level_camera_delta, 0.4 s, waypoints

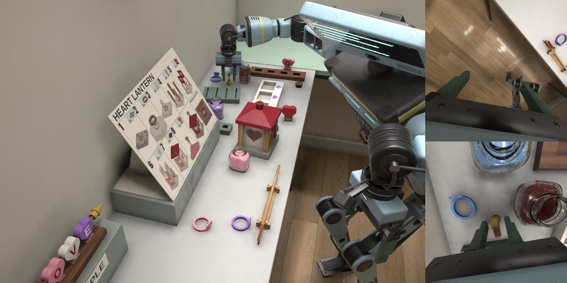R 49 856 1568, 1 100 1, 100 -1 -5, 36. L 282 621 494, 0 100 0, -22 0 97, 110. Base. Camera 889, -2 61 79, 100 3 0

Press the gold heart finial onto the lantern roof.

R500501500500500500464 B500500500
